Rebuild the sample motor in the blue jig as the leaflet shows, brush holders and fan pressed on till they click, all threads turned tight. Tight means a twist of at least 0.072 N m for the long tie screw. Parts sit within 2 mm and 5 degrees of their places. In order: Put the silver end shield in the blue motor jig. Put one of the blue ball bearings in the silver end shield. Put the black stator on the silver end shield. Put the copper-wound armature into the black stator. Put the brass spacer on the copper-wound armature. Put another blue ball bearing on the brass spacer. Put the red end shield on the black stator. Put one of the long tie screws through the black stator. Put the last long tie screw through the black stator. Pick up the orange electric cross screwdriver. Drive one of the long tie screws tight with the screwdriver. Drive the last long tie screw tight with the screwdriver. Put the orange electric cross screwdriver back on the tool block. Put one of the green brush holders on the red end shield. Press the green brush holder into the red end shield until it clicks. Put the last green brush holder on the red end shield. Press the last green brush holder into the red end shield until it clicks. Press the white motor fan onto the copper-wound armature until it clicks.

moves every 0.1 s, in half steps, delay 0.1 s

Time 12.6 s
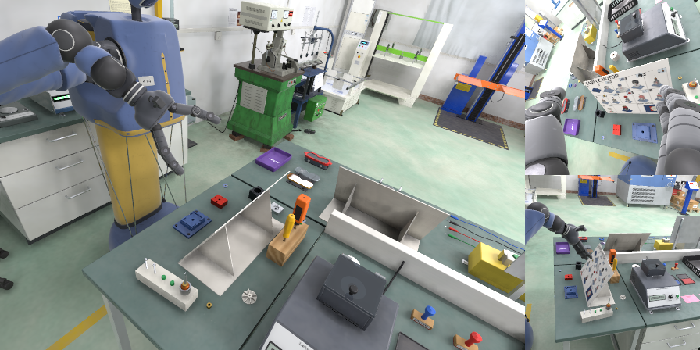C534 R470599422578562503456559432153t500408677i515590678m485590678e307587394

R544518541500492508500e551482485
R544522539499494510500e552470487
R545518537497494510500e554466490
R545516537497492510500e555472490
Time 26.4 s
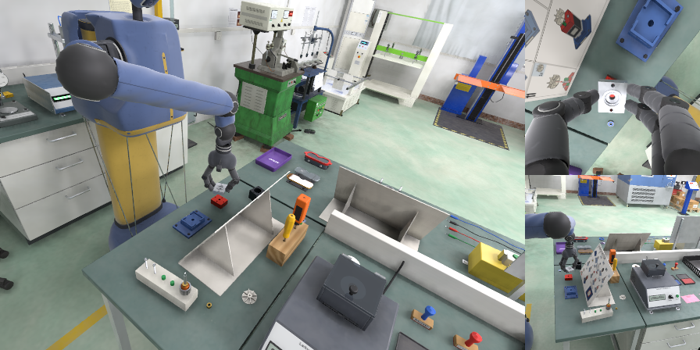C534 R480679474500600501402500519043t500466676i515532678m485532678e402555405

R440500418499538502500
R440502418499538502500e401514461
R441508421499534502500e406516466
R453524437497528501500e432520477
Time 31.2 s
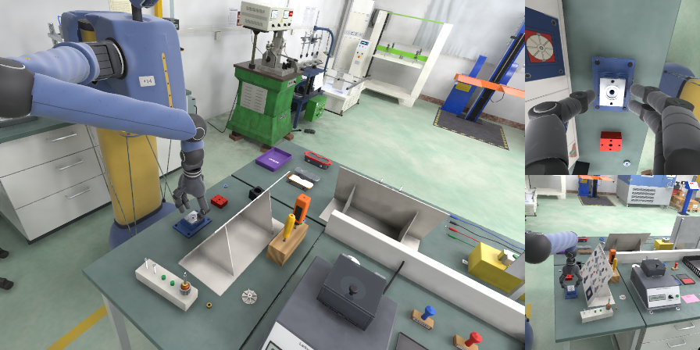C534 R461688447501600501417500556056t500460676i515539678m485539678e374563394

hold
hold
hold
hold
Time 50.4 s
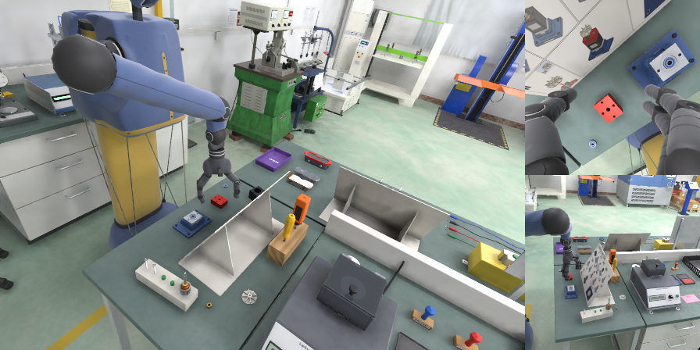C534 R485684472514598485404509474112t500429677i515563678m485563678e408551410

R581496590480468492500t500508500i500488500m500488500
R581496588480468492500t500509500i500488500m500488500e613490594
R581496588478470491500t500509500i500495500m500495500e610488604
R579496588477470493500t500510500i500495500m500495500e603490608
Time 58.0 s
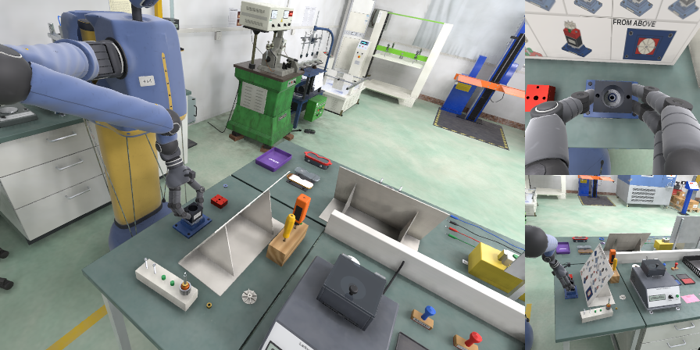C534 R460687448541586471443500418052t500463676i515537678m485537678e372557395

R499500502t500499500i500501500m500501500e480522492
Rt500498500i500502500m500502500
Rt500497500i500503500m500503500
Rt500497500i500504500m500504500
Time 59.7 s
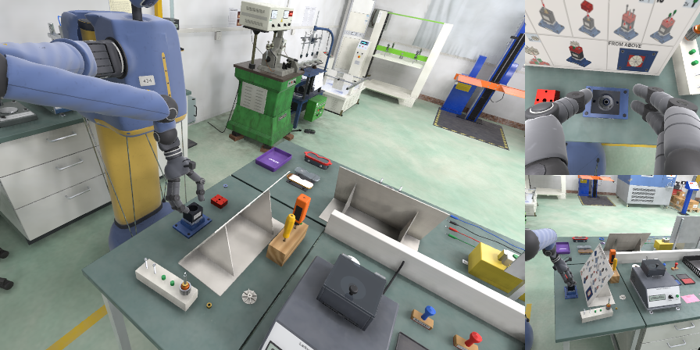C534 R461672439540586470447495415067t500454677i515544678m485544678e357556393

R507464378484484510500e409502495
R507470378484484510500
R509472379484484510500
R508474381484484510500
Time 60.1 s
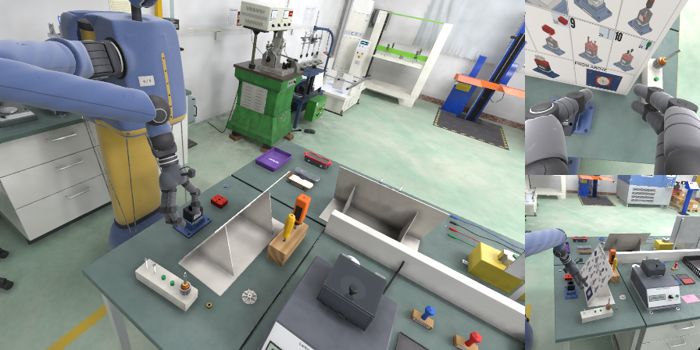C534 R462666416538586466457484411067t500454677i515544678m485544678e344556392

R507474378482484511500e454504500
R506476380482484511500e464500501
R509478385484486510500
R506482399487488508500
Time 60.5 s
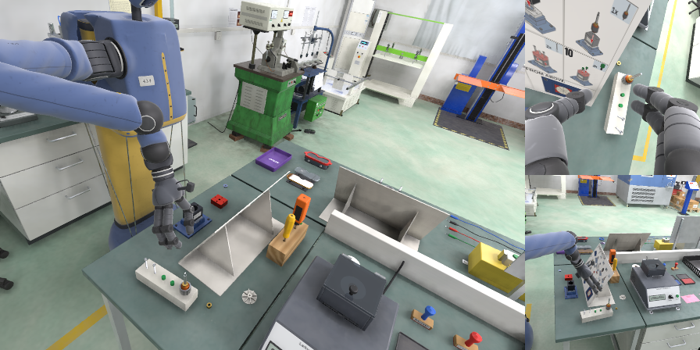C534 R464661387535585460471470409067t500454677i515544678m485544678e334557393

R504484420489490507500
R502488454492494504500
hold
R501496504
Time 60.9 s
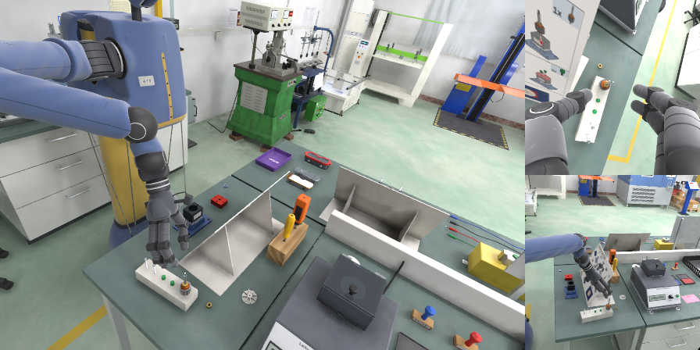C534 R464660375534584458477464409067t500454677i515544678m485544678e332558393

hold
hold
hold
R501498504
hold
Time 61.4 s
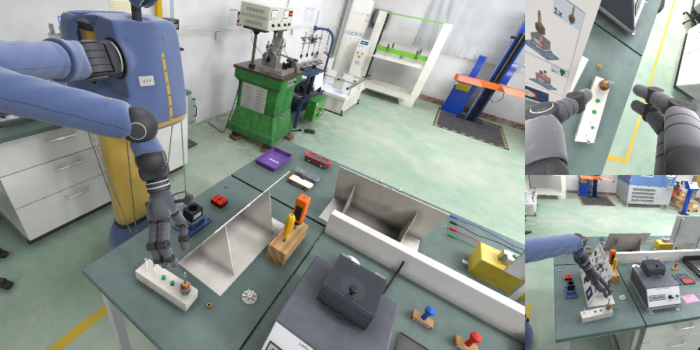C534 R464660375534584458476464410067t500454677i515544678m485544678e333558392

hold
hold
R505498497507500504500t500508500i500492500m500492500
R510498488516500509500t500512500i500488500m500488500
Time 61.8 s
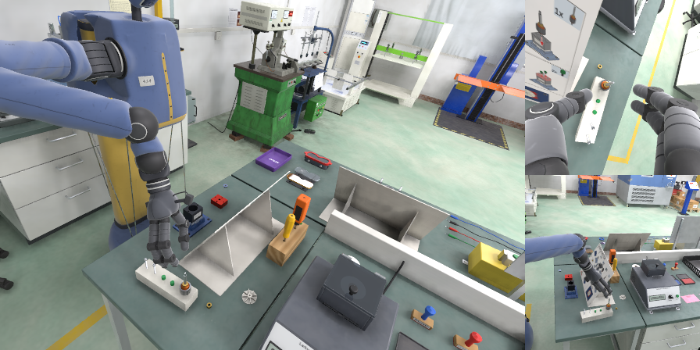C534 R465660375533585459477465409065t500456677i515543678m485543678e334557392

R514502481524498512500t500512500i500488500m500488500
R515506479529498515500t500512500i500488500m500488500e538492499
R515510479531498516500t500512500i500488500m500488500e552492500
R517512480533498516500t500511500i500489500m500488500
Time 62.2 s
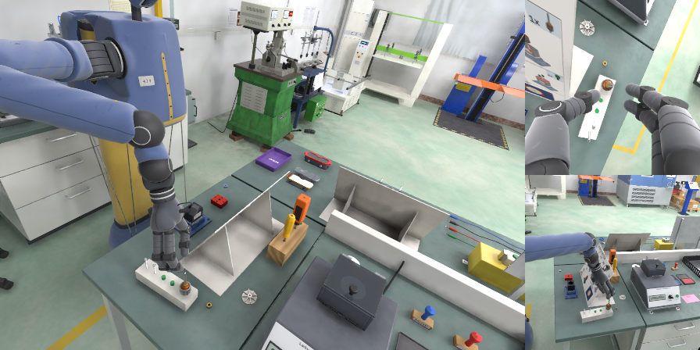C534 R468662371524594477481482404034t500472677i515527678m485528678e342555392

R511518485533498516500t500507498i500495499m500495499
R507524490531498516500t500503500i500497500m500498500
R503540497520500510500t500505499i500496499m500496499
R501554503t500513496i500489497m500489497
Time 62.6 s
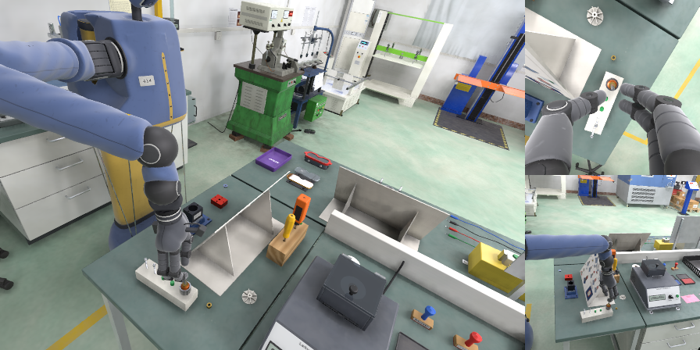C534 R469669368514599498483500401020t500479676i515521678m485521678e353557392

R497552503t500502500i500498500m500498500
R497538503t500496501i500502501m500502501
R499518504t500493503
hold
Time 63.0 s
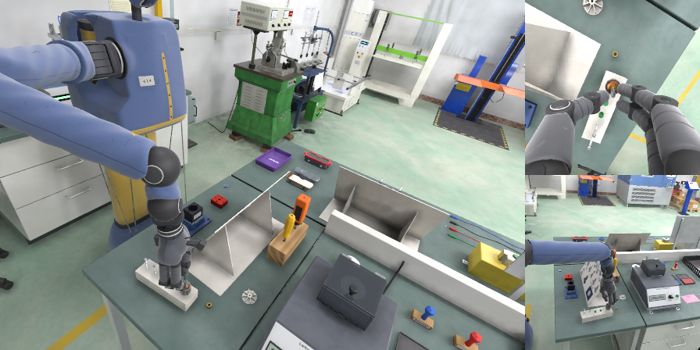C534 R469678369514599498483501402016t500480676i515519678m485519677e355561392

hold
Rt500499500
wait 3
R497496501
hold
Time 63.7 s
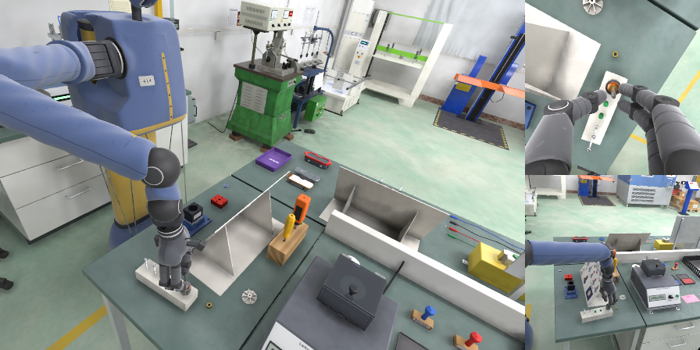C534 R469678368514599498483500402018t500479677i515519678m485519678e354561392

R499496502
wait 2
R501496503499498502500
R501494503
R501494503
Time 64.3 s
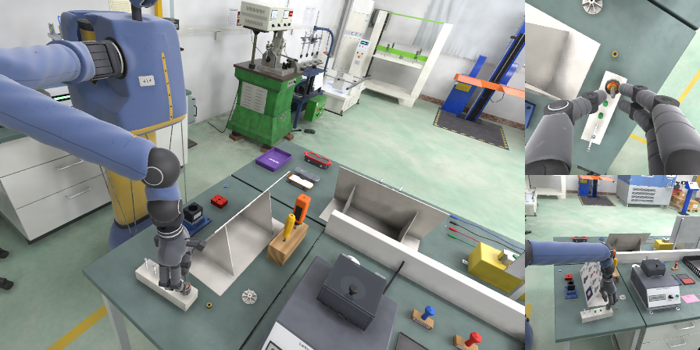C534 R469678368513599498483500401018t500479677i515519678m485519678e355561392

hold
hold
Rt500505500i500496500m500496500
R501496503499500497500
Rt500505500i500495500m500496500
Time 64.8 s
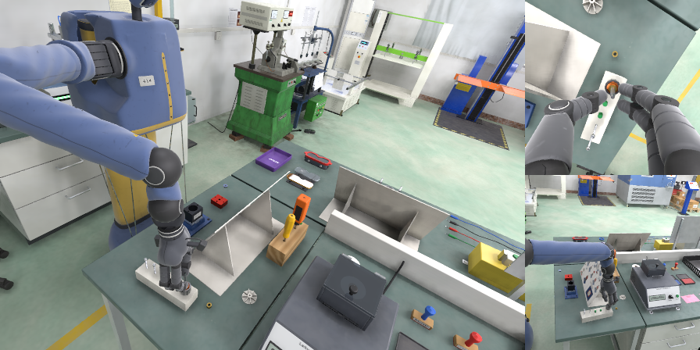C534 R470678368514599498483500401013t500482677i515517678m485517678e355561392

Rt500505500i500495500m500496500
Rt500505500i500495500m500496500
Rt500505500i500495500m500496500
Rt500505500i500495500m500496500
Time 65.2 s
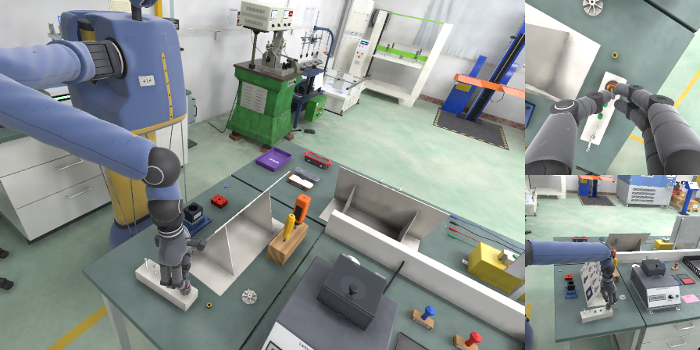C534 R470678368514599497483500401002t500488677i515512678m485513678e355561392

Rt500499500i500499500m500496500
Rt500499500m500496501
Rt500503499i500497499m500500499
Rt500508497i500495498m500498498
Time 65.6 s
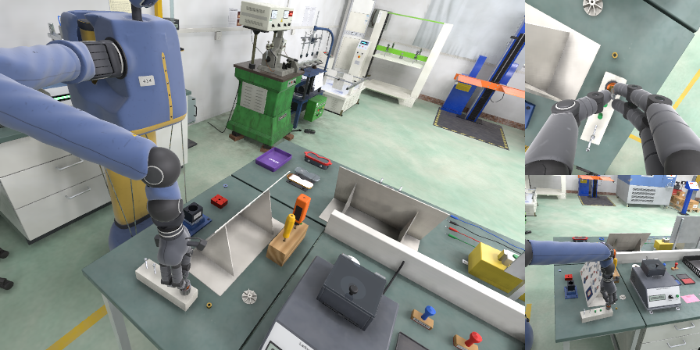C534 R470678368514599497483500401000t500487677i515511678m485509678e354561392

Rt500512495i500492497m500495497
Rt500511495i500490496
hold
hold
R499474504i500489496m500498499
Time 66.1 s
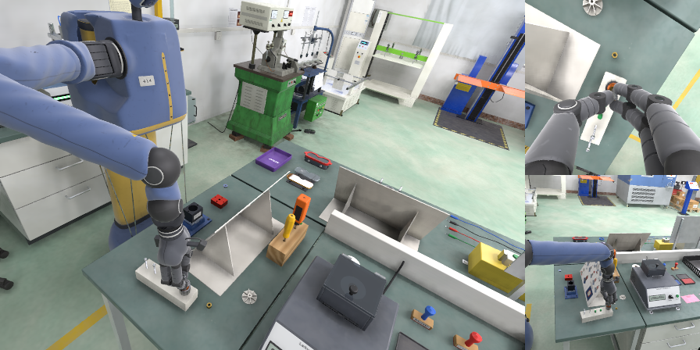C534 R470678368514599497483500401000t500491676i515511678m485506676e354561392

R498452506e501478504
R493436517
R487432534
R475436559
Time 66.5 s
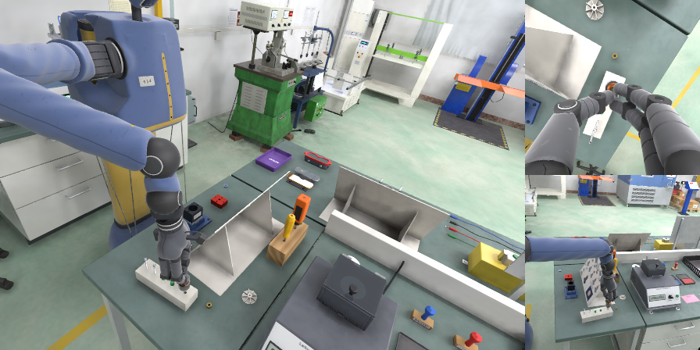C534 R468669370515599497483500401000t500491676i515511679m485505676e351556393

R466444582
R461456597501500503500
R461464603
R464472608e470488503
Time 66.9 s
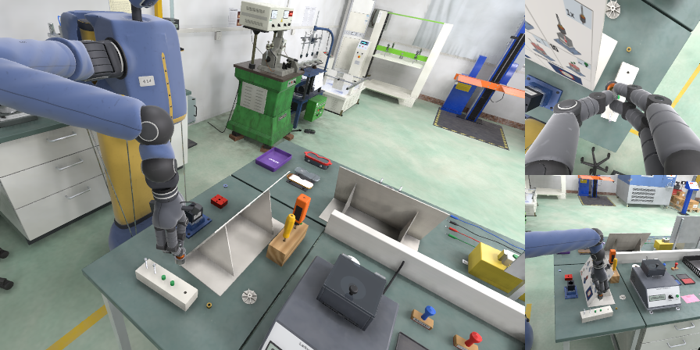C534 R463659384515599497483499401000t500491676i515511679m485505676e344554393

R465476611
R471478612
R477484614
R485488615
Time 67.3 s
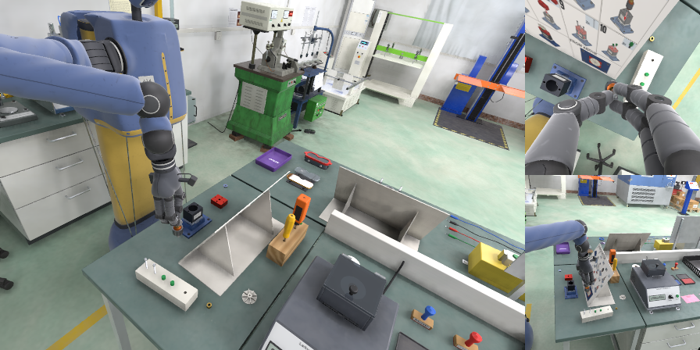C534 R455654409514599497483499401000t500491676i515511679m485505676e338551394

R493492617e527488502
R505496617e547482504
R519500615t500508497i500489495e561484505
R526514605e573492506
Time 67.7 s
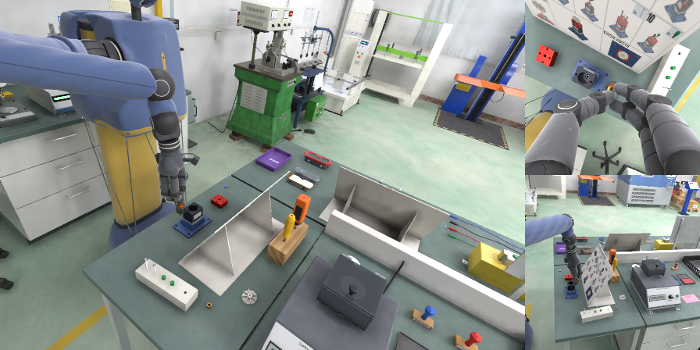C534 R454654433514599497483499401000t500491676i515511679m485505676e348547395

R529526589e573498506
R518538556
R505544523
R497538503
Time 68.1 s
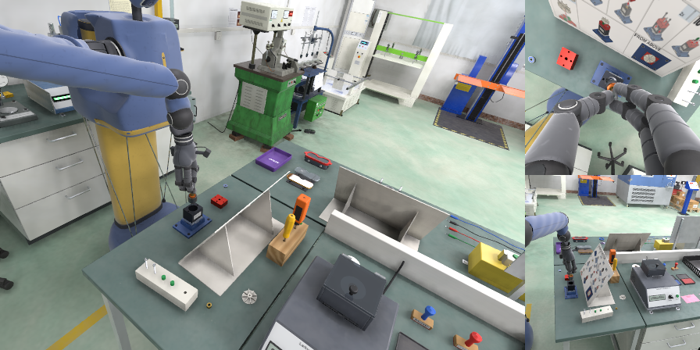C534 R459659448513599497483499401000t500491676i515511679m485505676e359546396

R497530501
R501514504
hold
hold
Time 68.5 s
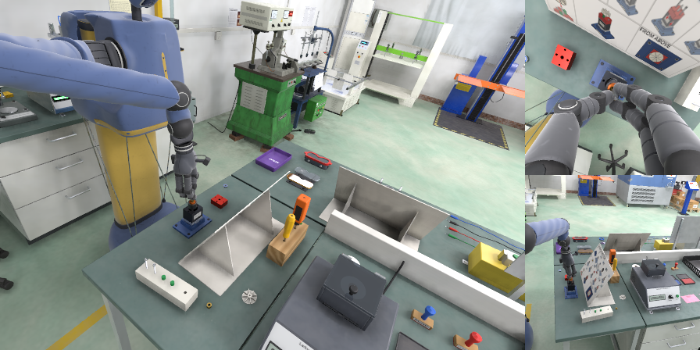C534 R459666448514599498483500401000t500491676i515511679m485505676e361551395

R499496502
hold
hold
hold
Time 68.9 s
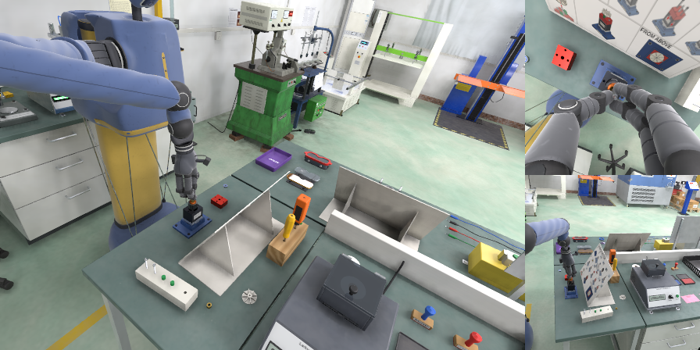C534 R459666448514599498483500401000t500491676i515511679m485505676e360551394

hold
hold
R499498502
R501500503
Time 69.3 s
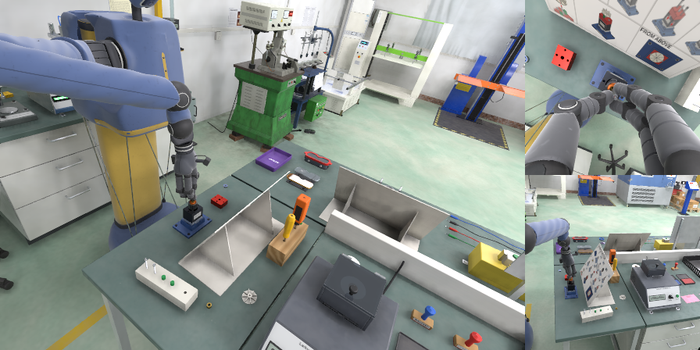C534 R459666448514599498483500401000t500491676i515511679m485505676e360551394

R501502503
R501504504
R499506504
R499506504i500488495
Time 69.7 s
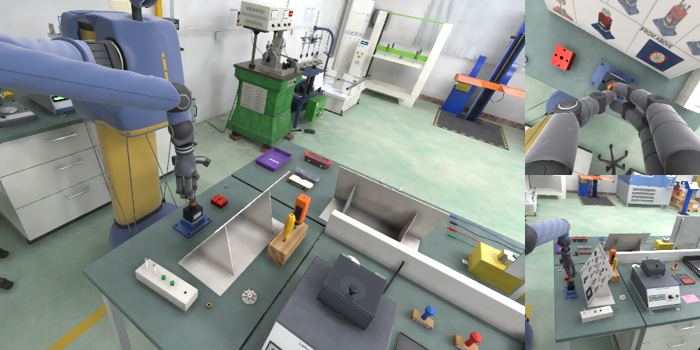C534 R459668448514599498483500401000t500491676i515511679m485505676e361552394

R499506502
R499506502
R499508504
R499508504
